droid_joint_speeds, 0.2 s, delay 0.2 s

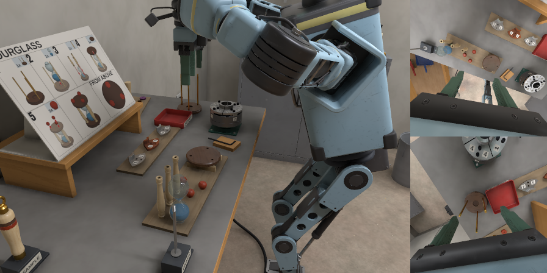R joints 125 31 -100 97 -77 87 -99, 495 -135 203, 0 0 -100, 28 96 0, 95. L joints 139 67 -92 114 -69 108 -126, 390 341 322, 1 0 -100, 7 -100 0, 66. Torso joints 460. Base. Camera 198 1089 559, 17 -87 -47, -98 -20 1

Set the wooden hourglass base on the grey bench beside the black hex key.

[-0.05, 0.04, -0.03, 0.05, -0.06, -0.06, 0.07, 0.14, 0.00, 0.00, 0.00, 0.01, 0.00, 0.00, 0.01, 0.40, 0.000, 0.000, 0.000, 0.00]
